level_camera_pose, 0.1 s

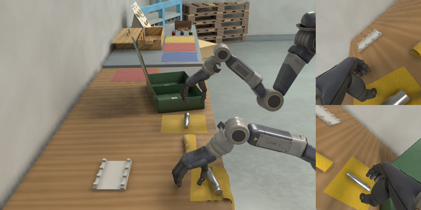R 138 590 1461, 0 100 0, -100 0 6, 50, tips 15 14 124, 21 79 126, 4 79 125, -12 80 122, -28 81 109. L 79 683 996, -14 99 1, 99 14 -5, 49, tips 15 -15 124, 21 -79 125, 4 -79 125, -12 -80 122, -28 -82 109. Base. Camera 1542, -1 38 92, 100 4 0
R534648615500600500400500506050t500500500i500500500m500500500r500500500l500500500 L520671499486599501599514495049t500500500i500500500m500500500r500500500l500500500 B500500500

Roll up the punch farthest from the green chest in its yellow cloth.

R534648615501600500400501506050l501500500 L520672499486599501599514495050
